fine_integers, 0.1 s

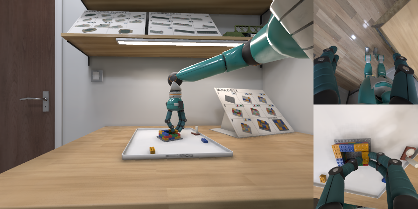R 442 -487 46, 0 -1 -100, -33 -94 1, 12, tips 0 -16 145, 12 14 146, -12 14 146. L 470 156 219, 0 0 -100, 0 -100 0, 126, tips 0 75 145, 12 -74 147, -12 -74 147. Base. Head -46 0. Camera 158 -65 161, 70 -72 0, -72 -70 0
44239,-48737,4581,30894,-5194,-55,1235,0,-1574,14530,1152,1378,14635,-1151,1364,14647,47010,15566,21898,31412,8,-2,12610,0,7514,14544,1151,-7406,14654,-1152,-7406,14654,0,0,0,-8002,-14

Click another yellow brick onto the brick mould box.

44305,-48667,4455,30892,-5197,-46,0,0,-1198,14403,1151,1005,14521,-1152,1042,14530,47001,15567,21912,31408,14,-1,12610,0,7514,14544,1151,-7406,14654,-1152,-7406,14654,-3,4,2,-7981,-13
